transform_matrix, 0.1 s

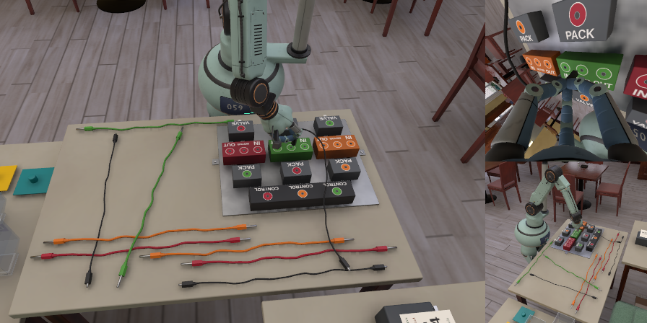R 314 167 114, -21 54 -82, -57 -75 -35, 0, tips 0 -6 146, 7 4 146, -8 6 147. Base. Camera 1078 28 884, -65 -1 -76, -3 100 1
matrix: 0.796 -0.567 -0.211 0.314 -0.390 -0.748 0.537 0.167 -0.463 -0.345 -0.816 0.114; gripper: 0.000; thumb: 0.000 -0.006 0.146; index: 0.007 0.004 0.146; middle: -0.008 0.006 0.147
base: 0.000 0.000 0.000

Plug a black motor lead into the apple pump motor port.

matrix: 0.796 -0.567 -0.211 0.310 -0.390 -0.748 0.538 0.163 -0.463 -0.346 -0.816 0.110; thumb: 0.000 -0.001 0.143; index: 0.001 0.000 0.142; middle: 0.000 0.000 0.142
